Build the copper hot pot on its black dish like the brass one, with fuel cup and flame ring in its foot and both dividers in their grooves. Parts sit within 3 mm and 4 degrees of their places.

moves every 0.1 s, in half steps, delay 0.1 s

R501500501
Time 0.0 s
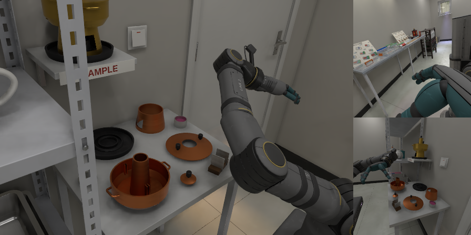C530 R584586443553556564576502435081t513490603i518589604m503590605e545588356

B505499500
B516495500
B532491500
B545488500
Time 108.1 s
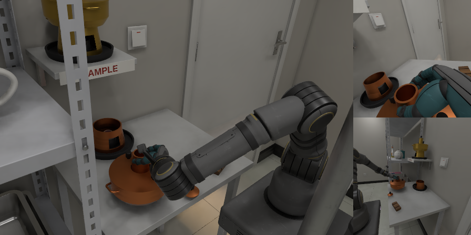C530 R484624403426549547554500584038t511514604i516564605m503565605e571565377

R492486512500496500500
R483474525500490500500
R470462543500484500500
R463454556499480501500e513482530
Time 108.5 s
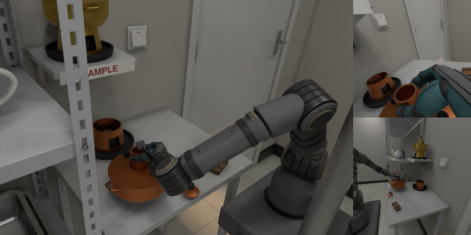C530 R481621406424549543550500587038t511514604i516564605m503565605e572563379

R458448570499474501500
R456442579501468501500
R459440587501462501500
R462440593500458500500
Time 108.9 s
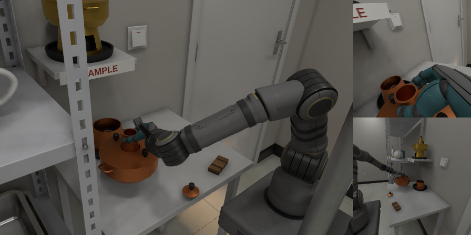C530 R473612418418549530534500594038t512514604i516564605m503565605e575559387

R468444592500456500500
R472448594500454500500
R478456590500454500500
R481460587499452501500
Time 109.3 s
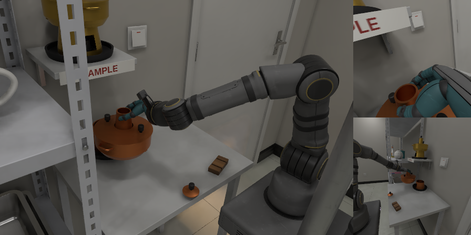C530 R467604433413549507508500600038t512514604i517564605m503565605e580556398

R485466583499452501500
R487472580499452501500
R490476574500454500500e480504504
R488478570501454501500e465508506
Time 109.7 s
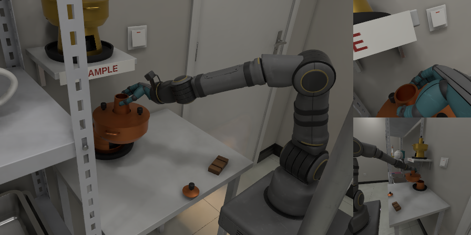C530 R464600446415549483481501598038t512514604i517564605m503565605e580555403

R486480563500454500500t507534489m501488497e449514508
R485484562499452501500
R483490558499452501500
R479494551499452501500
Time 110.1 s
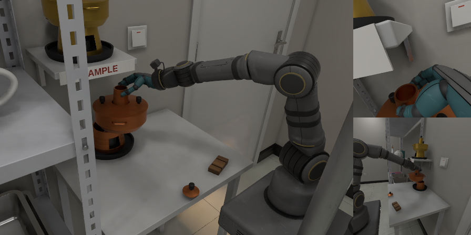C530 R461598456423550460454501589038t513514605i517564605m503565605e570558404

R474498544500454503500
R469502537499454501500
R462508530499454501500
R455512524499454501500
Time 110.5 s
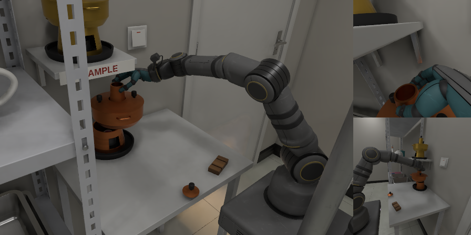C530 R456599462437550440432501573038t513514605i516564605m503565605e556567413

R453514514499460501500
R458514508499468501500
R473508503499480501500
hold
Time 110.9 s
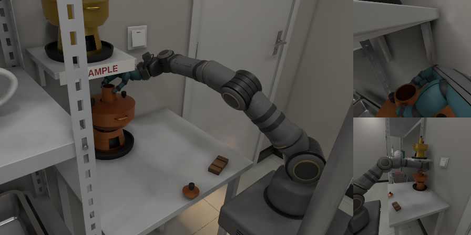C530 R449602463451550429418501557038t513514605i517564605m503565605e547580425

hold
R503492500t505534488
R503494500
R501496501
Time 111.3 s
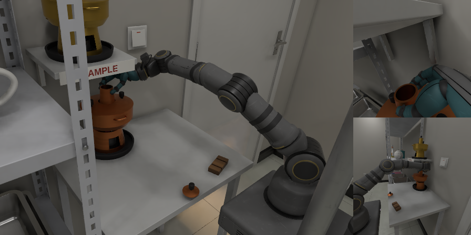C530 R448602463451549428417501556038t513514605i517564605m503565605e547581425

R499502504504496501500
R493510507507494501500
R496516507507494501500
R499518504
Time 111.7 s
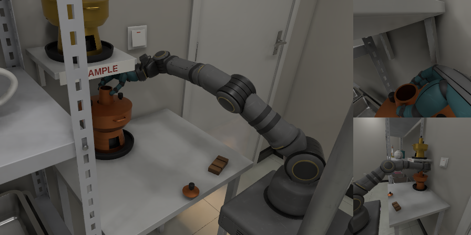C530 R447604464453551428416499554038t513514604i517564605m503565605e546583427

R503516503
R504510501
R503504503
hold
